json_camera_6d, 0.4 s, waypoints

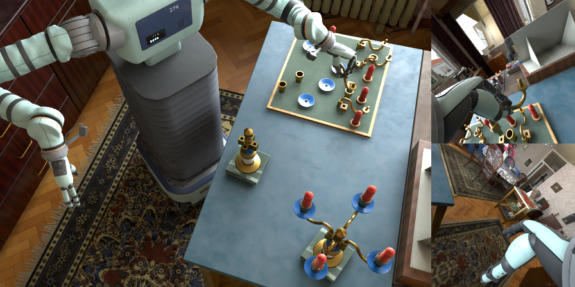R -380 122 1131, 6 50 86, 16 85 -50, 81, tips 12 -8 104, 17 86 105, 4 87 105. L 399 -214 1281, 23 70 67, -97 9 24, 1, tips 13 -30 104, 18 -42 105, 4 -44 105. Base. Camera 1258, -6 -50 -87
{"right": {"position": [-0.380, 0.122, 1.131], "rotation": [0.985, -0.172, 0.029, 0.163, 0.849, -0.503], "gripper": 0.081, "thumb": [0.012, -0.008, 0.104], "index": [0.017, 0.086, 0.105], "middle": [0.004, 0.087, 0.105]}, "left": {"position": [0.399, -0.214, 1.281], "rotation": [-0.103, 0.708, -0.699, -0.967, 0.093, 0.236], "gripper": 0.001, "thumb": [0.013, -0.030, 0.104], "index": [0.018, -0.042, 0.105], "middle": [0.004, -0.044, 0.105]}, "base": [0.000, 0.000, 0.000]}

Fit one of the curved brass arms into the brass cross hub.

{"right": {"position": [-0.380, 0.122, 1.131], "rotation": [0.985, -0.173, 0.028, 0.164, 0.849, -0.503], "gripper": 0.081, "thumb": [0.012, -0.008, 0.104], "index": [0.017, 0.087, 0.105], "middle": [0.004, 0.087, 0.105]}, "left": {"position": [0.278, -0.165, 1.198], "rotation": [-0.403, 0.596, -0.695, -0.904, -0.142, 0.403], "gripper": 0.001, "thumb": [0.014, -0.037, 0.102], "index": [0.017, -0.042, 0.104], "middle": [0.004, -0.043, 0.105]}, "base": [0.000, 0.000, 0.000]}
